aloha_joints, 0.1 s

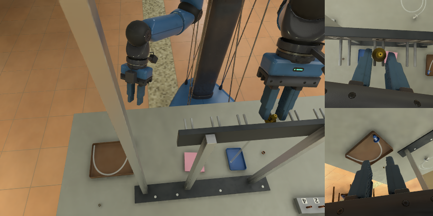R joints 40 -6 118 11 -86 -9, 414 -441 211, 44 -13 -89, 47 88 10, 26. L joints -36 44 84 -12 -106 -156, 620 -120 424, 42 -5 -91, -11 -99 0, 26. Torso joints 788. Camera 832 -374 794, -54 4 -84, 7 100 0
[-0.628, 0.777, 1.465, -0.213, -1.850, -2.726, 0.27, 0.695, -0.111, 2.059, 0.183, -1.499, -0.155, 0.28, 0.788]

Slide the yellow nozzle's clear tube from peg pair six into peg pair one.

[-0.628, 0.776, 1.466, -0.213, -1.849, -2.726, 0.00, 0.695, -0.111, 2.059, 0.183, -1.499, -0.155, 0.28, 0.788]
